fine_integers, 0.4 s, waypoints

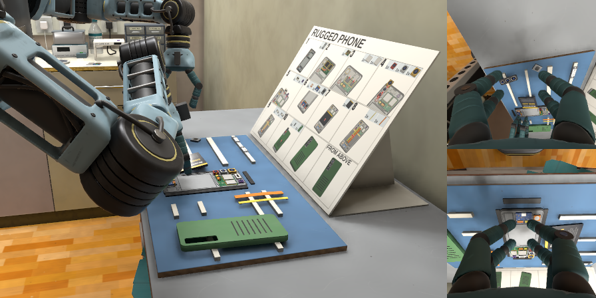R 364 2 49, 25 1 -97, 0 100 0, 16, tips 19 -16 131, 19 16 131, -19 18 131, -19 -18 131. L 409 277 107, -4 -21 -98, 98 -19 0, 56, tips 19 34 131, 19 -38 131, -19 -39 131, -19 38 131. Base. Camera 264 -749 384, 23 90 -36, 97 -24 2
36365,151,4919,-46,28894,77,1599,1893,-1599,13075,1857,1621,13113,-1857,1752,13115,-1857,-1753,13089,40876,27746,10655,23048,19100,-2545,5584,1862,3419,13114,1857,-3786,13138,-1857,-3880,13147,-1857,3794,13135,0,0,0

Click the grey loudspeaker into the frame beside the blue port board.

36803,-3338,10682,-959,28867,201,386,1892,-1241,13005,1857,1028,12917,-1857,1161,12937,-1857,-1143,12927,42381,25564,8576,25155,16261,-3040,2019,1862,1525,13119,1857,-1860,13147,-1857,-1991,13154,-1857,1871,13145,-2,6,-1
